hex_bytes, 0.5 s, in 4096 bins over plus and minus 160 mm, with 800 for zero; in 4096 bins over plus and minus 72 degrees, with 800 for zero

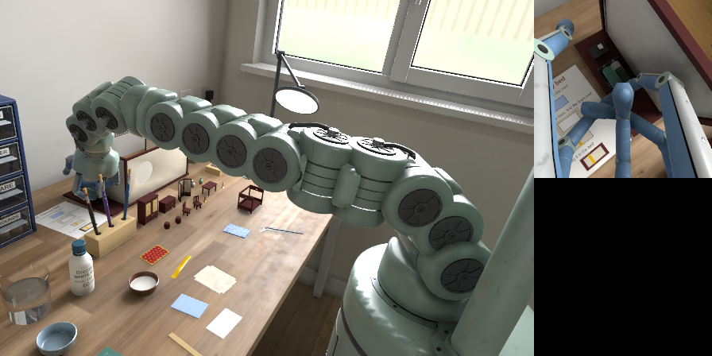R -366 486 827, -22 84 49, 89 38 -25, 104, tips 0 -100 191, 11 -4 192, -21 -28 140, 23 -32 116, -10 -3 192. Camera 523, 6 42 90, 99 -13 0

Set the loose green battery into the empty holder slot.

7F47EA8468008008006C6800800800800800800800800800800800800800800800
